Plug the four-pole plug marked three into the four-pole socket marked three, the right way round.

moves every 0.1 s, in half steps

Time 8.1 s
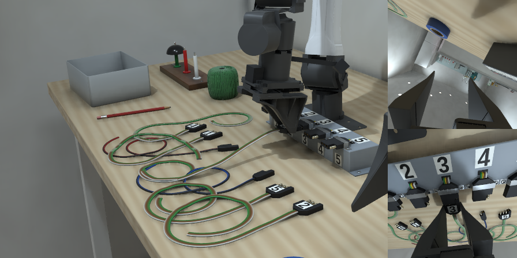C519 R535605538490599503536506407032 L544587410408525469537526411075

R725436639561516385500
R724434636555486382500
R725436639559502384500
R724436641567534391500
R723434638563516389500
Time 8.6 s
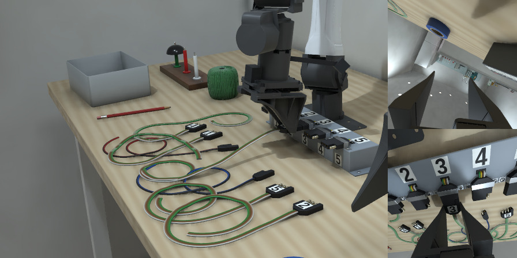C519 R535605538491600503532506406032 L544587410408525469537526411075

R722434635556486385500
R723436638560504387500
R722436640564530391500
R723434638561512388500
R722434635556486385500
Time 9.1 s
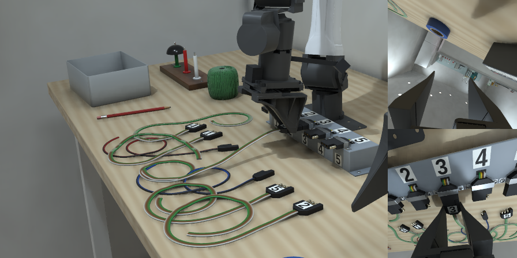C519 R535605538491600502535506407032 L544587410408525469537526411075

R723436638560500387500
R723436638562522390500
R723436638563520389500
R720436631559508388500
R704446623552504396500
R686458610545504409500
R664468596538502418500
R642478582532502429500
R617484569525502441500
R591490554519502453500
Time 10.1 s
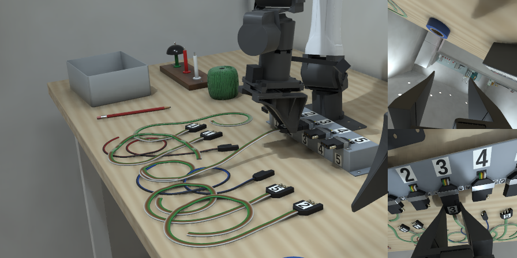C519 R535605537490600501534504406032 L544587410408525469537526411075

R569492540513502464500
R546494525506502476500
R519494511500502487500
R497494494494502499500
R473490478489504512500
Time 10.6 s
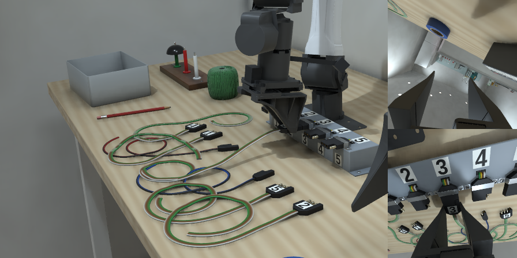C519 R535605536491600498533501406032 L544587410408525469537526411075

R458488468485504519500
R477490480492502511500
R496492495497502501500
R500492500498500499500
hold
hold
R498492499499502502520
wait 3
R497490496
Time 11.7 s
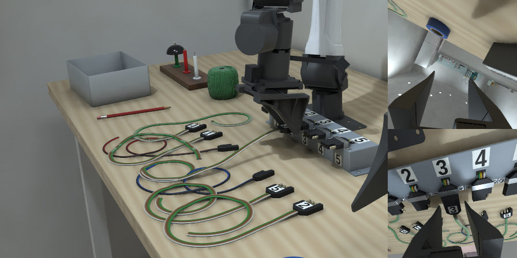C519 R535604536491600498533501405052 L544587410408525469537526411075

R495472497494500511500
R489454496491500520500
R478436490489500528500
R467430482487500532500
R455430478488500534500
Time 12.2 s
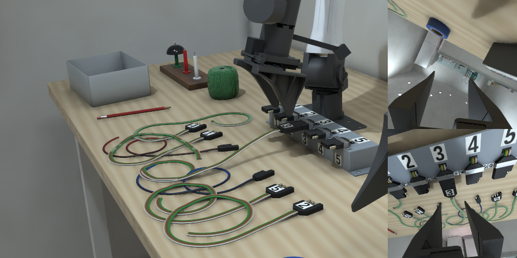C519 R531593534474596490533499406052 L544587410408525469537526411075

R450436479488500534500
R454446484491502529500
R466458488492500523500
R481474494495500513500
hold
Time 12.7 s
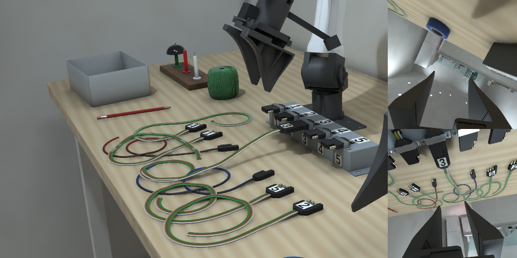C519 R521582530455588484532499405052 L544587410408525469537526411075

hold
hold
hold
hold
hold
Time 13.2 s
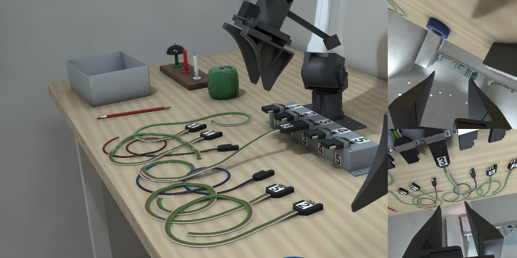C519 R521582530455588484532499405052 L544587410408525469537526411075

hold
hold
hold
hold
hold
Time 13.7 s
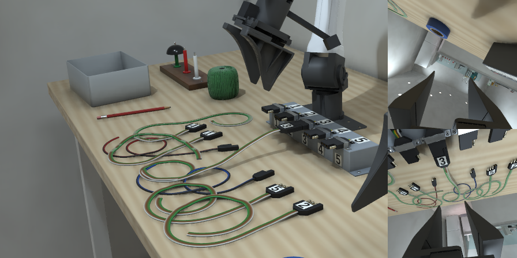C519 R521582530455588484532499405052 L544587410408525469537526411075

done
